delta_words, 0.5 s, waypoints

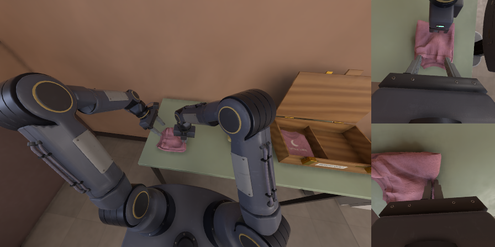R -6 633 374, 0 100 1, 99 0 -11, 5. L -135 551 398, 49 87 -7, -14 0 -99, 60. Base. Camera 651, 0 79 62, 100 0 0

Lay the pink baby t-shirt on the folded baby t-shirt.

R left 3 down 3 near 1 tipright 1 open 1 L right 0 B500500500
